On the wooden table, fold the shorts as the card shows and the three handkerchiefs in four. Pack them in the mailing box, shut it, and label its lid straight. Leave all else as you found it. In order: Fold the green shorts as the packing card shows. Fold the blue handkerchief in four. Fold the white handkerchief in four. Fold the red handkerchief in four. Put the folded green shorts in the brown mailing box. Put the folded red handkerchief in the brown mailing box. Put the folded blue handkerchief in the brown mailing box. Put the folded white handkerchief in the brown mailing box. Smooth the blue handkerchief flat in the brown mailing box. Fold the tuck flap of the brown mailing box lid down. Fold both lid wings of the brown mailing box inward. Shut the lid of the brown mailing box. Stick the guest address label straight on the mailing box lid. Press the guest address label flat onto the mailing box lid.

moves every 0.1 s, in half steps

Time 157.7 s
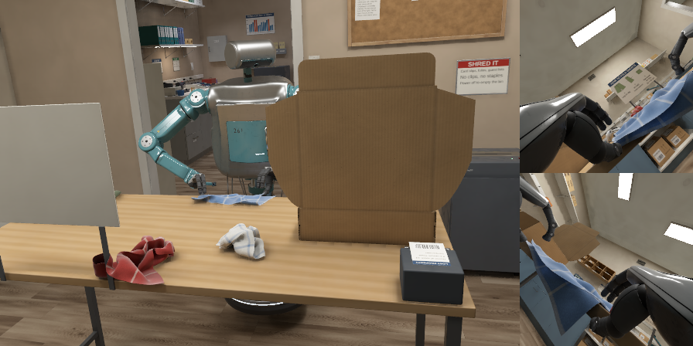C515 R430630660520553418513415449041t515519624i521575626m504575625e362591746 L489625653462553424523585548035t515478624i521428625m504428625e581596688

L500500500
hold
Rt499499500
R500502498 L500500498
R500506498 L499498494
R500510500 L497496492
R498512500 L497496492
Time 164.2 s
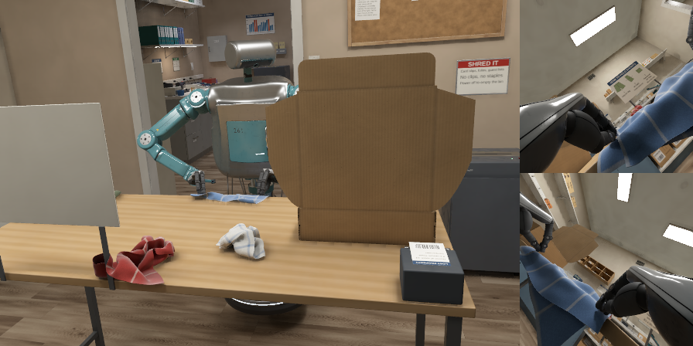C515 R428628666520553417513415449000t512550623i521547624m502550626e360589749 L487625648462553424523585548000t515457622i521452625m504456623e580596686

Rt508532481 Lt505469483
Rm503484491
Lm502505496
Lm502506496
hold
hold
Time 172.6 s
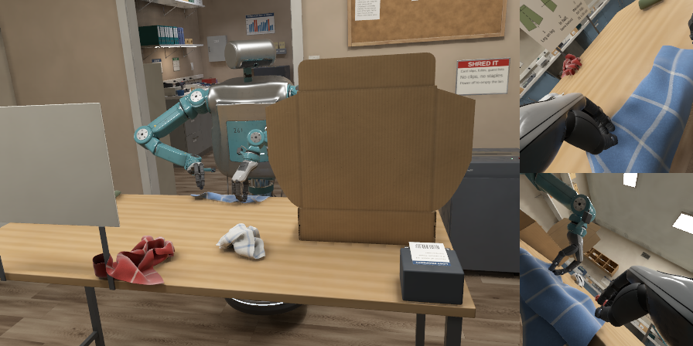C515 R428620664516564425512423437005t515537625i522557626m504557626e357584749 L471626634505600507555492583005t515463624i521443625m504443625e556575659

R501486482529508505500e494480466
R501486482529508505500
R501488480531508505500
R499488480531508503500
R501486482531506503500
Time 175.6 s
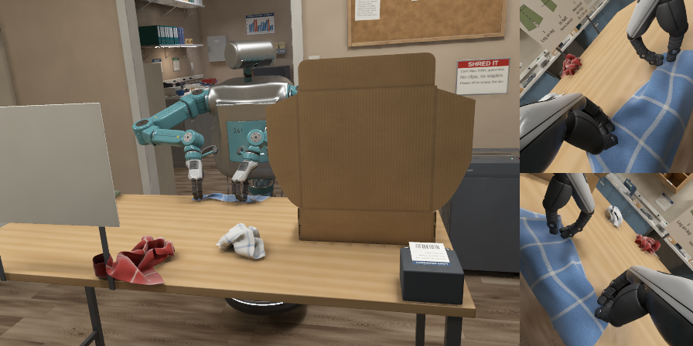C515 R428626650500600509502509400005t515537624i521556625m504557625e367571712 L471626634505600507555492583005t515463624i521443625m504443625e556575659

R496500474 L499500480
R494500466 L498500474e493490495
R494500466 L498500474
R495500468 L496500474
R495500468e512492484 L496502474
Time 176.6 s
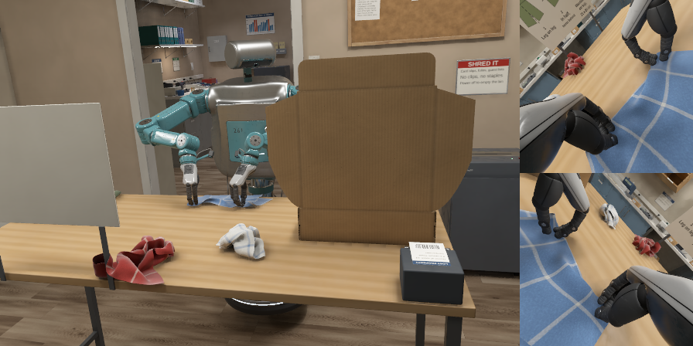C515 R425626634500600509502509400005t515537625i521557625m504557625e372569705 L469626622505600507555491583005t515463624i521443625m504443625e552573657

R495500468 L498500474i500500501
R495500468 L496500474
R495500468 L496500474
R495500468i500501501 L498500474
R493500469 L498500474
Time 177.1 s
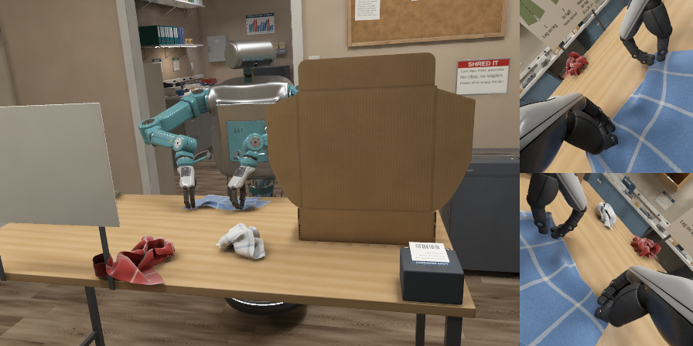C515 R424626625500600509502509400005t515537625i521557625m504557625e377569702 L469626615505600507555491583005t515463624i521444626m504443625e549572656

R495500468 L498502474
R495500468 L496502474
R495500468 L498500474
R493500469i499500500 L498500474i500498500
R495500468 L496500474
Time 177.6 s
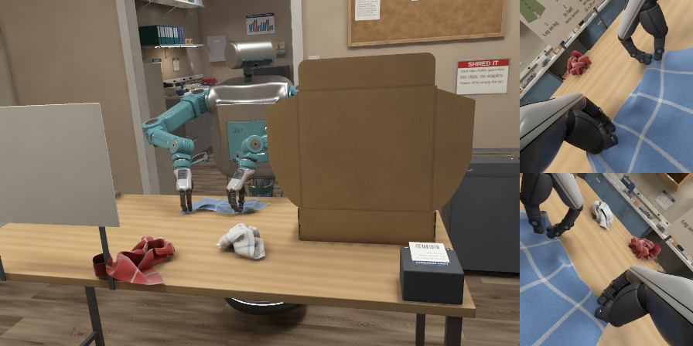C515 R423626617500600509502509400005t515537625i521557626m504557625e382569698 L468626608505600507555491583005t515463624i521444626m504443625e545572656

R495500470i499500499e520492485 L496500476
R497500480e514492488 L500500486i500499500
Ri500501499
L500500500
Ri501500501
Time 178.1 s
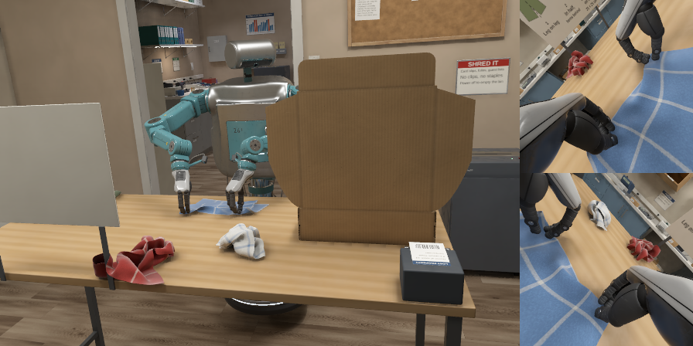C515 R422626613500600509502509400005t515537625i520557625m504557625e384567696 L468626605505600507555491583005t515463624i521443625m504443625e543571656

Ri501500501 Li500501500
R497490505t500496500i501503501m500504500 L506490501t500504500i500497500m500496500
R488468514i500503500 L519468503e524480496
R481450519t500495500i500504500m500505500 L527450506t500505500i500495500m500495500e534470494
R479444520t500495500i500505500m500505500 L530444507t500505500i500495500m500495500
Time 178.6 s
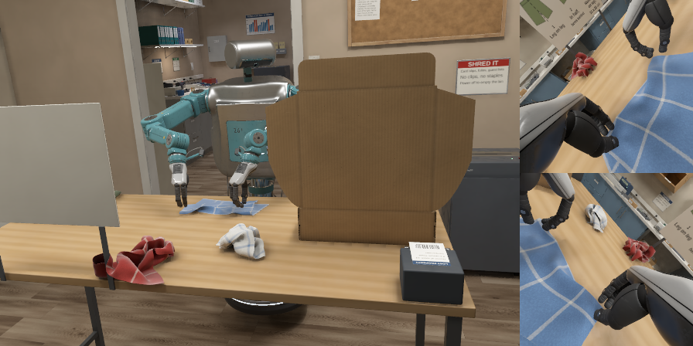C515 R420620615500600508502508400012t515533625i521560626m504561625e380565698 L471620605505600507555492583012t515467624i521440625m504439625e548568655

R481448521500496500500 L532448509500502500500t500505500i500495500m500495500
R482454525498488500500t500496500i500504500m500504500 L536454512498506502500i500496500
R483458529496480499500t500497500i500503500m500503500 L539458516496508503500t500504500i500496500m500496500
R483458529494478499500t500497500i500503500m500503500 L539458518496508503500
R480458528494478499500t500496500i500504500m500503500 L539458516497510505500t500504500i500497500m500497500
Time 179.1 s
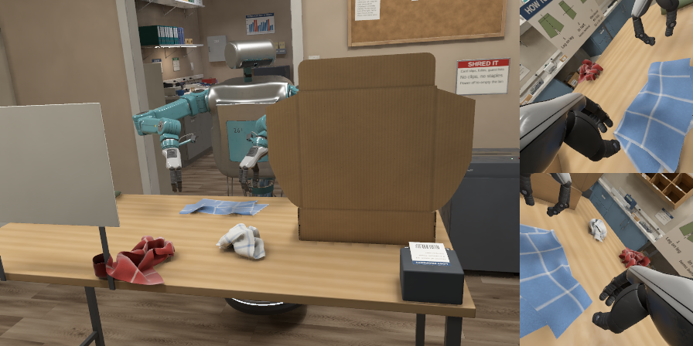C515 R414607623499600504516504401024t515527624i521566626m504567625e371560704 L481607609503600504560495580025t515473624i521433625m504433625e560563656

R480460528496480499500 L539460516497510505500
R482460527496480499500t500496500i500503500m500503500 L539460516496510503500t501503500i500497500m500497500
R483460529496478499500 L539460518496510503500
R485468523496482499500 L531468513496506503500
R494484511 L515484506t500501500
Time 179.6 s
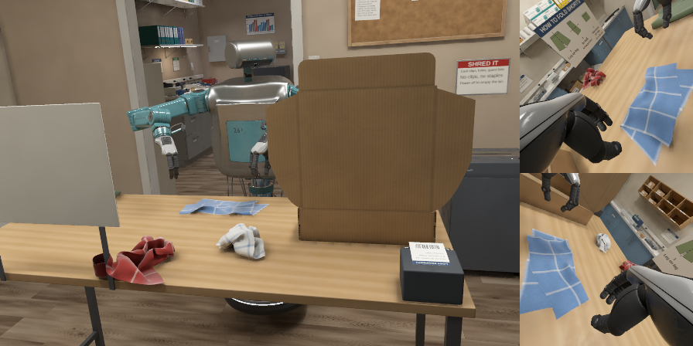C515 R410597629500600500532500405031t515523624i521570626m504570625e363557712 L490597613500600500565500576031t515476624i521430625m504430625e572559661

hold
hold
hold
R508512499500508500500e502498498 L491514510500514502500
R516526497498516500500 L481528517498526502500
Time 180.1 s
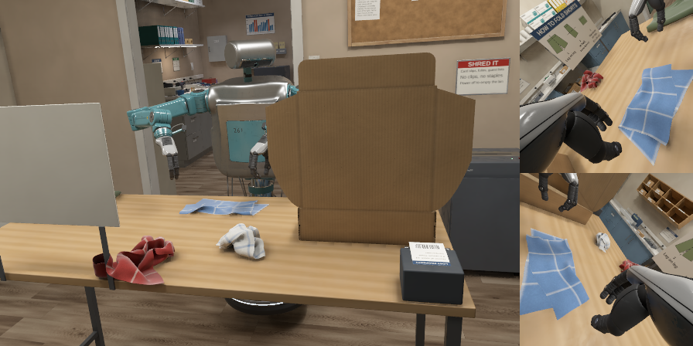C515 R411599629500600500529500404032t515523624i521570626m504570625e363557712 L489599614499600500570501571032t515477624i521430625m504429625e573560661

R520534499496518499500 L477534518498530502500
R520534499496518499500 L475532520498530502500
R520534499496520499500 L475532520498530502500
R522532498496520501500 L475532520499530504500e494510499
R522532498496518501500 L475532520499530504500
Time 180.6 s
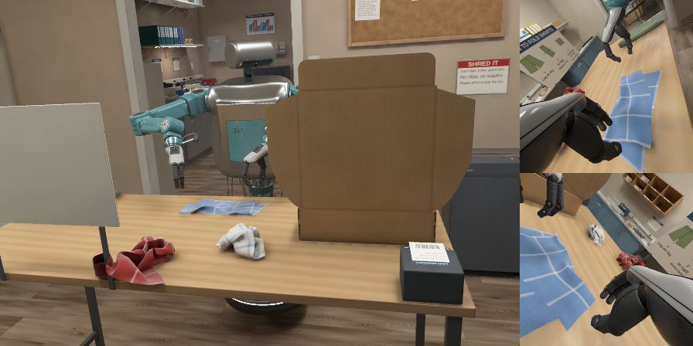C515 R416607628500600496512496401032t515523624i521570626m504570625e365561711 L482608619497600499587504549032t515477624i521430625m504429625e571564661

R520532499496518499500 L475530518497530505500
R520534499496518499500 L475532520498530502500
R520534499496518501500 L479534518498528502500
R514538498 L487538510
R504540499498504500500 L494540503500506500500
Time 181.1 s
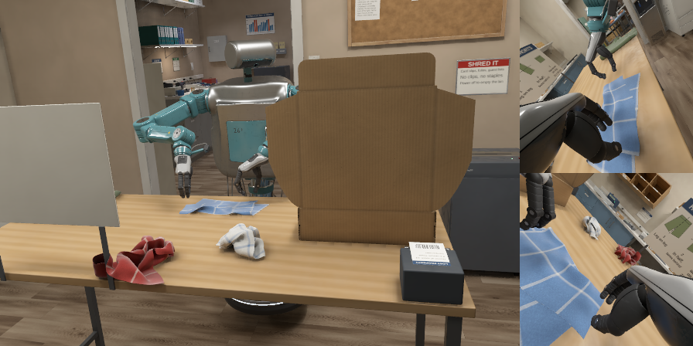C515 R421616628500600493499493400032t515523624i521570626m504570625e369568708 L477616623494600498595506530032t515477624i521430625m504429625e568568661

R500542500e503516504 L498544502
R500542500e504512501 L500540500
R500526500 L502526500
L500508500
hold
hold
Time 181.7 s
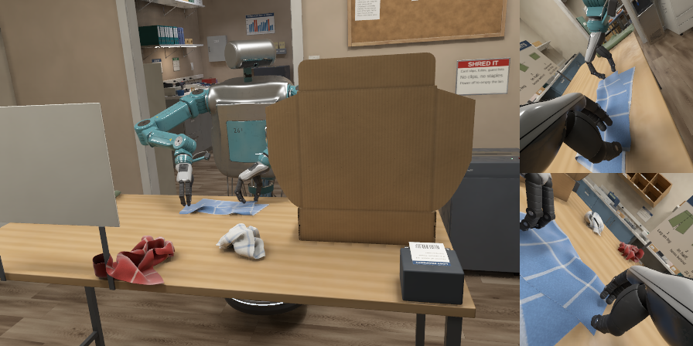C515 R421624628500600492498492400032t515523624i521570626m504570625e370571709 L477623623495600498596505529032t515477624i521430625m504429625e567572662

hold
R500504500 L500504500
R500508500 L500508500
R500512500 L500510500
R500512500 L500510500
R500510500 L500510500
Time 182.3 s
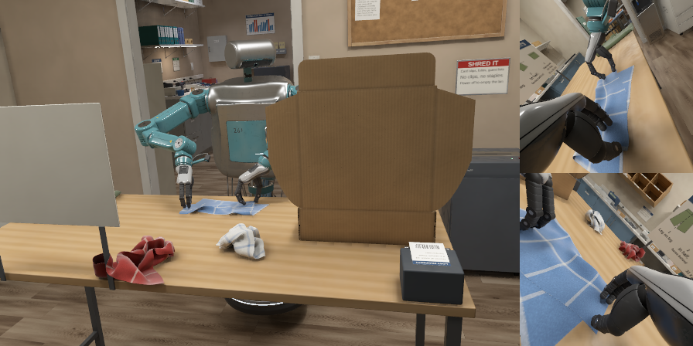C515 R421625628500600492498492400032t515523624i521570626m504570625e370572709 L477625624495600498596505529032t515477624i521430625m504429625e567573662

R500508500 L500510500
hold
hold
Rt501500500
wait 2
R500506498t501502500i500497500m500499500 L500504498500500502500t500497500i500502500m500501500
R499506496498500500500t501508499i499494499m500497499 L498504498t501488498i500508498m500504499
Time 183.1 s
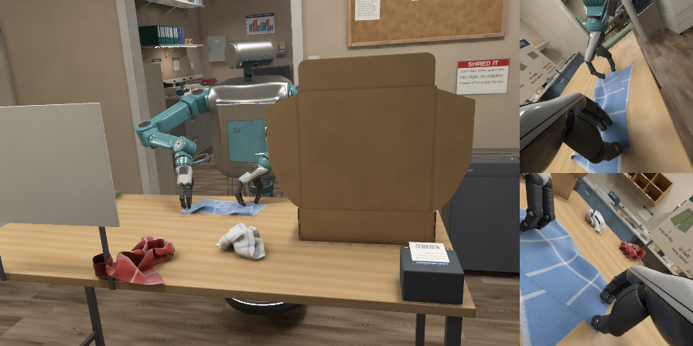C515 R421626628500600493498493400031t515523624i521569626m504570625e371572709 L477626624495600498596506529032t515477624i521430625m504430625e567573662

R499506494t501504500i500497500m500496500 L496504499t502475493i499516496m500508498
R499506494498500500500t501508498i500494498m500497499 L494504499498500502500t504465486i499523492m500512496
R497506494496500501500t500499500i500499500m500499500 L495502497t503472487i499519493m500511496
R499506496t500502501i500497500m500496500 L495500497499500504500t502484493m500509498
R499504496496500501500 Lt502489496i500512496
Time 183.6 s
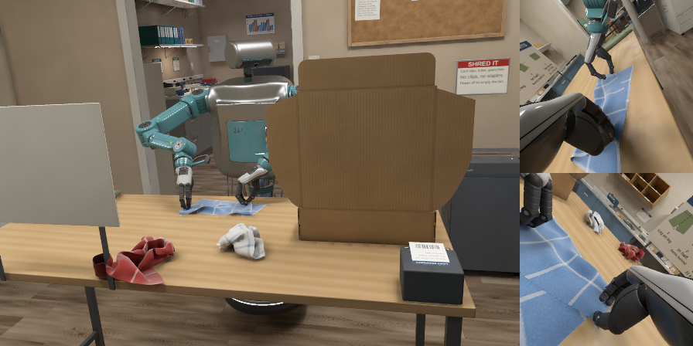C515 R421626627500600490498490400020t516530623i521564625m504566625e371573709 L476627623493600497596507529000t516452617i520444622m504441622e566574662

R499504496496500501500i500496500m500496500 L496502499501500504500t502488495i500513495m500505499
R499506496494500499500t500503500m500496500 L496502499499500504500t502488495i500514495m501505499
R499508496494500499500t501511497i500493498m500497499 L496502499499500504500t502490496i499513495
R499508496494500501500t503525491i499485494m500492497 L498502498499500504500
R497506496492500501500t504535483i499478490m500488495 L498502498499500506500t502488495i498515495m500506498
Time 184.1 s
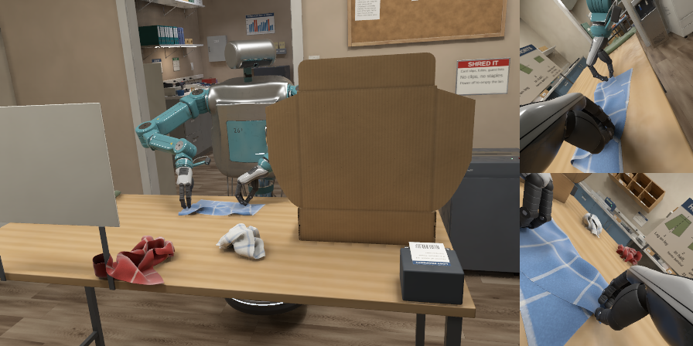C515 R421627625500599486498486401001t516540622i521555623m504559624e371574709 L475626623489599496595512529000t517451619i521445623m505443623e567575663

R499502496t503527486 L496502499497500507500i499515494
R499500496i500483492 L496504499497500507500t502483492i499518492m500508497
R499502494i503481492m500495498 L496504499499500506500t503479489i499521490m500510496
R499502494t501489505i503505502m500504503 Lt503479488
Rt501493505i500501502m500501503 L498500498i497522490m500507497
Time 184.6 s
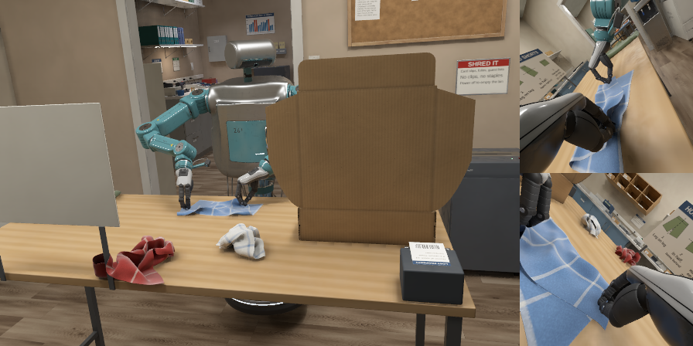C515 R420627624500599483498483401000t515546620i520554624m504553622e371575710 L474627622484599495594517528000t515450619i520445624m504448622e568576664

Ri501500502m500500503 Lt505479488i499523489m501507497
Rt500499503
Rt500500502i500495500m500496501 Lm501507496
Rt500501501i500494499m500495500 Lt505478487i498523488m500508496
Rt501503501i500493499m500494500
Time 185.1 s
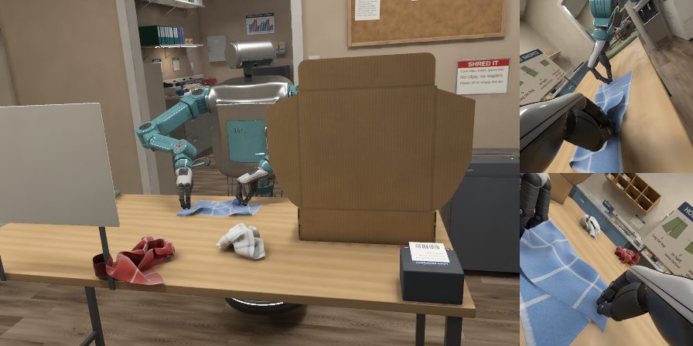C515 R421626624500599483498483402000t514544624i521554626m504552626e371574710 L474627622484599495594517528000t515450619i521446625m504449623e567576664

Ri500493498
R500508502500502500500t502514494i498488495m501494496
Rt504531486i496477489m502487493 Lt505477487
Rt506540478i496471485m502484491
Rt506538479m502485492
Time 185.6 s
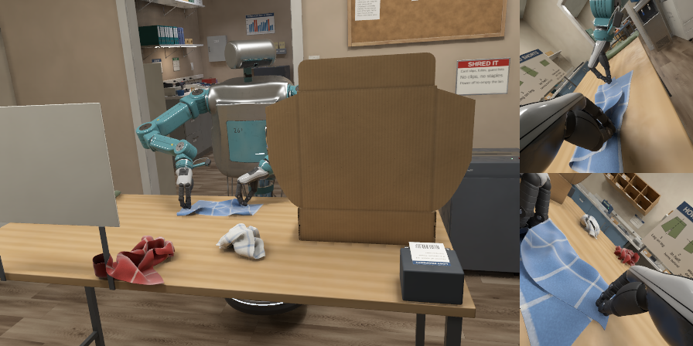C515 R421627624499598483498483402000t513549624i522551626m502546625e371575710 L474627622483599495594517528000t514450620i521447625m503449623e567576664

Rm503488493
R500504500 Li498523488m502508496
hold
hold
Lt505477486
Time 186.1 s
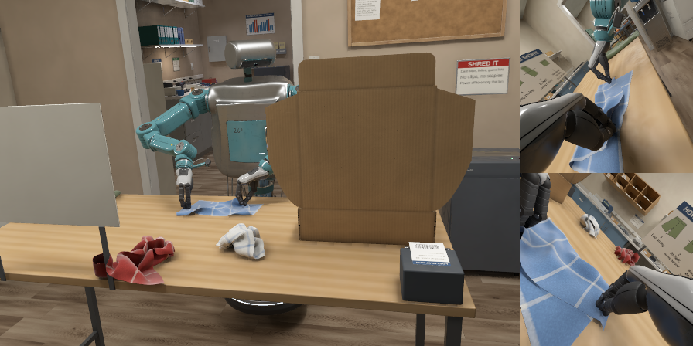C515 R420627624499598482498482402000t514550623i522549625m504546625e371575710 L474627622484599495594517528000t515450620i522446625m505449623e568576664

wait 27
R500498500
R500490500t505529484i496478488m501490494
R500484500t503509495i498493497m500500498
R500482500t501498500i499498499m500502500
R497488494504500499500t501489501i499505500m499508501
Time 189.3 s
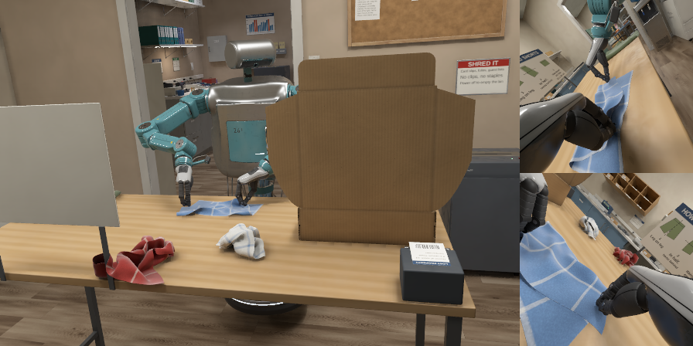C515 R420624624500599483498483401000t514548623i522553626m504548624e371574710 L474627622484599495594517528000t515450620i522446625m505449623e568576664

R494494489510500500500t501493501i499500499m500505501
R493496485512500500500t501488501i499505499m500510501
R493496485512500500500t501493502i499500500m500504501
R493498485512500500500t501491501i500506500m500507500
R494498487512500500500t500489500i500510500m500510500
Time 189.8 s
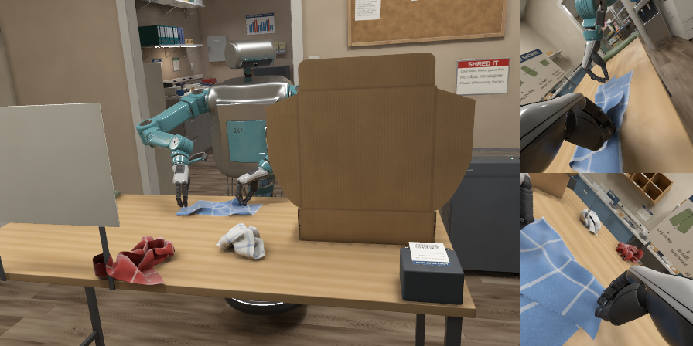C515 R419623621499600494498494400006t515537625i521557626m504557625e373570705 L474627622484599495594517528000t515450620i522446625m505449623e568576664

R497502492508500499500t500484500i500515500m500515500
R498508498t500483500i500517500m500516500
R500510500m500512500
R500508500
R500506500
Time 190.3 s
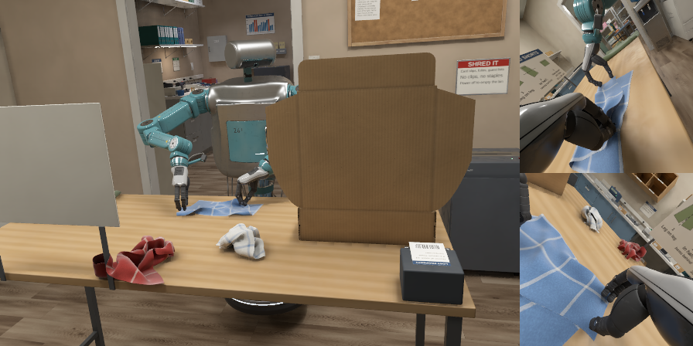C515 R418624620500600496498496400042t515518625i521576626m504576625e374570704 L474627622484599495594517528000t515450620i522446625m505449623e568576664

hold
hold
hold
R500504500
R500510500
R500512500e502498498
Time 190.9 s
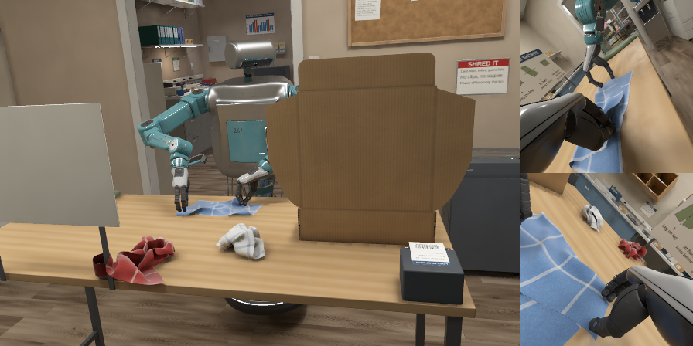C515 R418626620500600496498496400043t515518625i521576626m504576625e374571704 L474627622484599495594517528000t515450620i522446625m505449623e568576664

R500510498
R500508500
hold
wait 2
R500506500498500500500
Rt500502500i500498500m500498500
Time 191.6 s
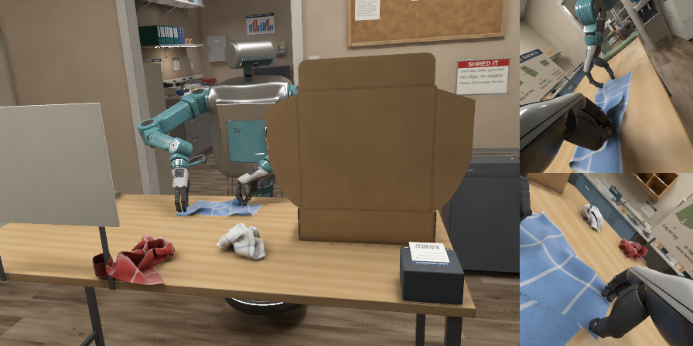C515 R418626620500600496498496400044t515517625i521576626m504576625e374570704 L474627622483599495594517528000t515450620i522446625m505449623e567576664

R499506504498500500500t500506499i500496499
R499506506498500500500t501513498i500492499m500496499
R499506506t502523495i499487497m500493498
R499506506498500500500t503531490i499481495m501490497
R499504506t503529489i499481494m501489497
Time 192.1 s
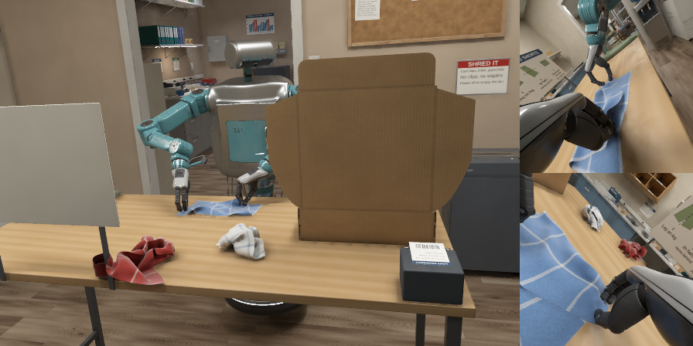C515 R418627621500600495498495400012t516538620i520562623m504569624e374571705 L474627622483599495594517528000t515450620i522446625m505449623e567576664

R501500506498500500500t502518493i500486496m500491498
R501500506498500498500t501507498i500492498m500494499
R501500506496500499500t500502501i500493499m500496501
R499500506496500501500t500501501i500494499
R499500506496500501500t499483507i500506503m500504503
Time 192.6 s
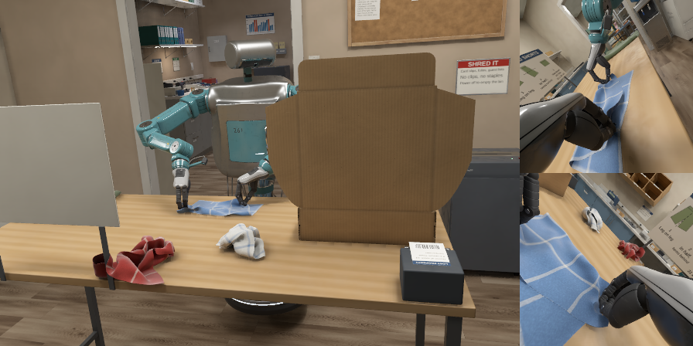C515 R418627622500600492498492400000t516549618i521557623m504559622e372572707 L474627622484599495594517528000t515450620i522446625m505449623e567576664

R501500506496500501500i500505502m500503502
R501500506494500501500t499488505i500503502m500501502
R501502508492500499500t500498501m500501500
R499504508492500499500t501510497i500493498m500498499
R499506508492500501500t502521492i499485494m500493497
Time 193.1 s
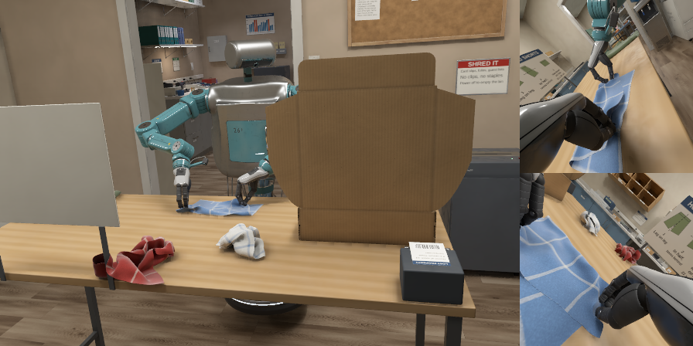C515 R419626624500599486498486401006t516539623i521560625m504561624e370573710 L474627622483599495594517528000t515450620i522446625m505449623e567576664

R499504508494500501500t504530485i499479490m500489495
R501502506t503525486
R501502504t504523487i499482491m500494497
Rm500495498
Rt500490506i499501502m500502504
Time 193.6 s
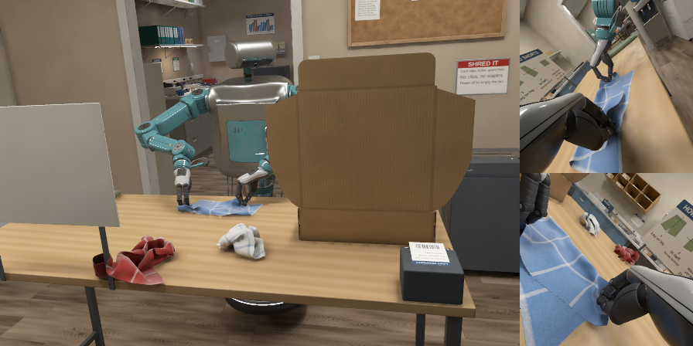C515 R419627625499599483498483401000t515553618i524551622m504554622e369574711 L474627622484599495594517528000t515450620i522446625m505449623e567576664

Rt500489507i497503503
Rt500490506i497503503m500500503
Rt501494504i499498501m500497501
Rt502496503i499496500m500495500
R498504500500500500500i499495500m500495500
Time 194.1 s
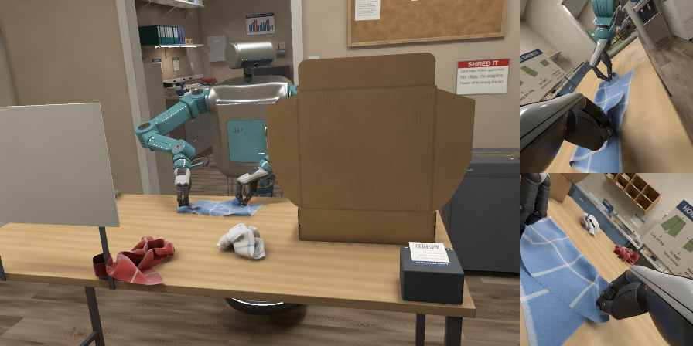C515 R419627625500599483498483401000t513550622i522553626m504553626e369574711 L474627622483599495594517528000t515450620i522446625m505449623e567576664

Rt502497502i499494499m500494499
R498504502500500500500t503500500i499494498m501496498
Rt504515493i498484493m501492495
Rt506528485i497476488m502487493
Rt507533481i496475486m502485492
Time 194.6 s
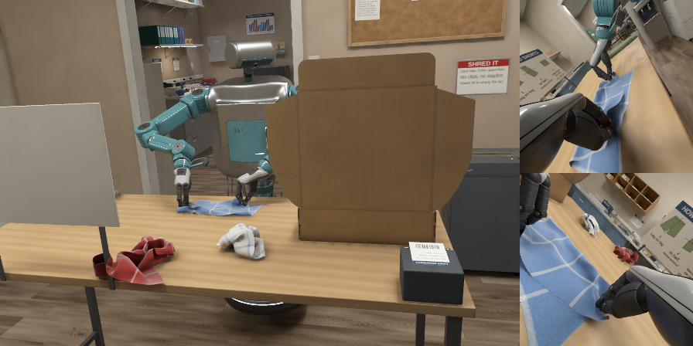C515 R418627625499598482498482402000t513550623i522549625m503551626e369574712 L474627622483599495594517528000t515450620i522446625m505449623e567576664

R500504500
hold
Ri497480488
Rt507529483
hold
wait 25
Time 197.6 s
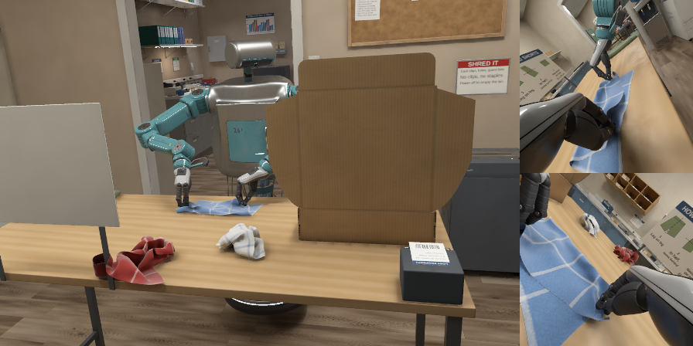C515 R418627625499598482498482402000t512554622i521546624m502550625e369574712 L474627622483599495594517528000t515450620i522446625m505449623e567576664

R500490498 L499488496
R499478494 L499476494
R499468492 L497468492
R499468492 L497468492
R499468492 L497468492
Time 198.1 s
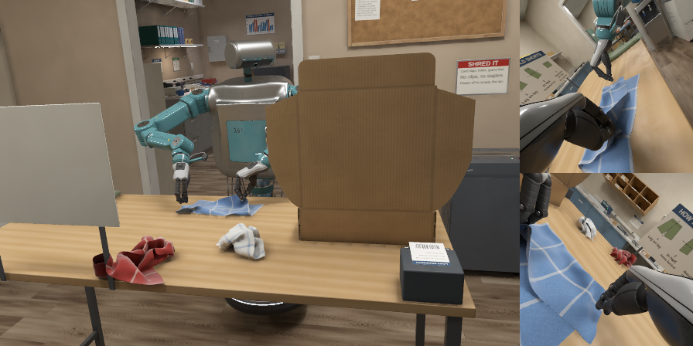C515 R418620624500598483498483402000t512554622i521546624m502550625e369572711 L473620621484599495594517528000t515450620i522446625m505449623e567574662

R499470492t503491503i500503502m503500500 L499470492
R499480494t503490503 L499482496
Rt503492502
Rt503502498i499494497m501496497 L500500500
Rt503509496i498490496m501493497
Rt505517491i497485493m501490495
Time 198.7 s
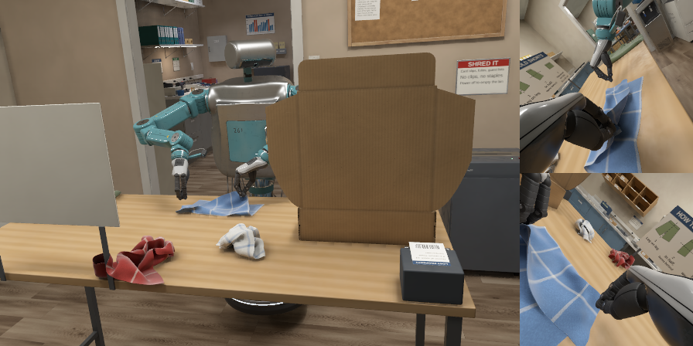C515 R418617623500599483498483402000t513551621i522548625m504551626e369570710 L473617620484599495594517528000t515450620i522446625m505449623e567572662

Rt505522488i497482491m501489494
Rt504513494i498489495m501493496
Rt503511495i497491495
hold
Rt503514493i497489494m500492495
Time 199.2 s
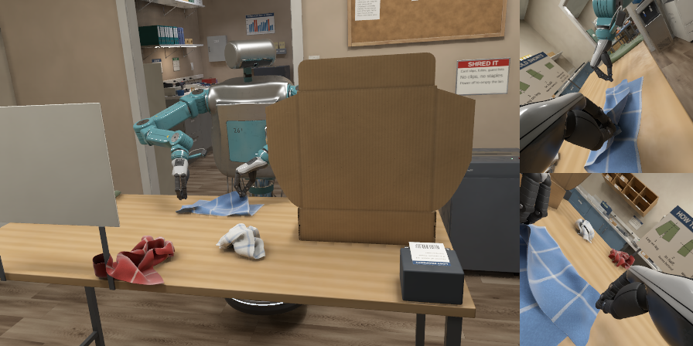C515 R418617623500598483498483402000t513552621i521547624m504551626e369570710 L473617620484599495594517528000t515450620i522446625m505449623e567572662

Rt505520489i497485492m500490494
Rt506522488i499483491m501488494
Rt508522488m503488494
Rt506517491i499487493m503491495
Rt505515492i499488494m502491495
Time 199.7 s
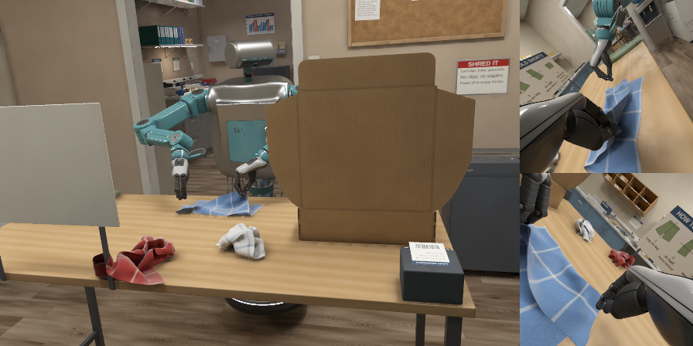C515 R418617623500598483498483402000t513553621i520546623m503552625e369570710 L473617620484599495594517528000t515450620i522446625m505449623e567572662

Rt505519490i498486493m502489495
Rt506520489i499485492m502488494
Rt506519489m502489494
Rt505517491i498487494m501490495
Rt505513494i499490495m503492496
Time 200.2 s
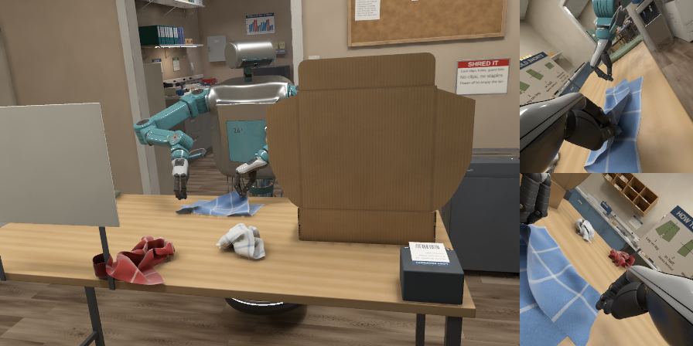C515 R418617623500598483498483402000t512553621i521546624m502551625e369570710 L473617620484599495594517528000t515450620i522446625m505449623e567572662

Rt505514493i499489495
Rt505511495i499490495m502492496
Rt507516492i501488494m503489495
Rt508518491i501487493m503488494
Rt508520490i501486493
